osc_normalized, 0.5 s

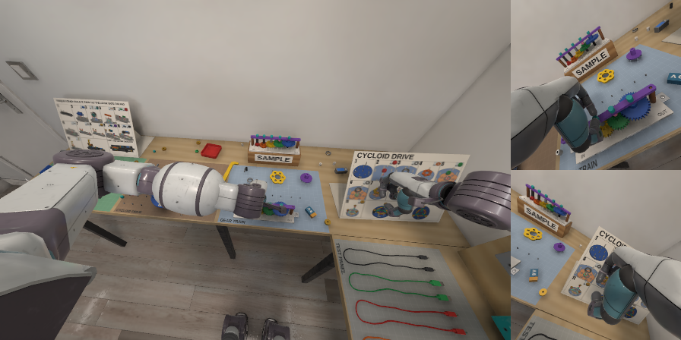R 464 -366 212, 0 0 -100, 100 1 0, 11, tips 24 36 133, 26 80 135, 9 54 93. L 478 49 71, 1 0 -100, -100 -4 -1, 0, tips 24 -42 133, 27 -70 135, 8 -56 79. Base. Head 9 50. Camera 125 12 709, 64 10 -76, 15 -99 0

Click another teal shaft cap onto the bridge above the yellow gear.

[0.000, 0.000, 0.000, 0.000, 0.000, 0.000, 0.82, 0.000, 0.000, 0.000, 0.000, 0.000, 0.000, 0.000, 0.000, 0.000, 0.000, 0.001, 0.042, 0.000, 0.000, 0.000, 1.00, 0.000, 0.000, 0.000, 0.000, 0.000, 0.000, 0.000, 0.000, 0.000, 0.000, 0.000, 0.000, 0.000, 0.000]
